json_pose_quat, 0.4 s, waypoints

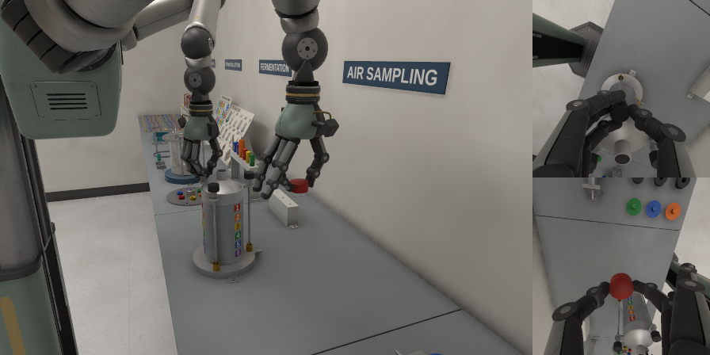R 432 -265 313, 1 0 -100, -98 -17 -1, 28, tips 0 -24 145, 23 87 142, 0 22 146, -23 77 145. L 312 63 248, 0 1 -100, 92 38 0, 20, tips 0 18 144, 23 -4 142, 0 -20 147, -23 -4 142. Base. Camera 152 -817 527, 34 88 -32, 93 -36 2
{"right": {"position": [0.432, -0.265, 0.313], "rotation": [0.004, -0.766, 0.643, -0.004], "gripper": 0.028, "thumb": [0.000, -0.024, 0.145], "index": [0.023, 0.087, 0.142], "middle": [0.000, 0.022, 0.146], "ring": [-0.023, 0.077, 0.145]}, "left": {"position": [0.312, 0.063, 0.248], "rotation": [0.003, -0.556, -0.831, -0.002], "gripper": 0.020, "thumb": [0.000, 0.018, 0.144], "index": [0.023, -0.004, 0.142], "middle": [0.000, -0.020, 0.147], "ring": [-0.023, -0.004, 0.142]}, "base": [0.000, 0.000, 0.000]}

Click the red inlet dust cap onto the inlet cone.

{"right": {"rotation": [0.004, -0.766, 0.643, -0.003], "gripper": 0.013, "thumb": [0.000, 0.001, 0.134], "index": [0.023, 0.089, 0.140], "middle": [0.000, -0.018, 0.124]}, "left": {"position": [0.313, 0.058, 0.248], "rotation": [0.001, -0.872, -0.490, 0.003], "gripper": 0.006, "thumb": [0.000, -0.005, 0.133], "index": [0.023, -0.004, 0.141], "middle": [0.000, -0.002, 0.141], "ring": [-0.023, -0.003, 0.142]}}
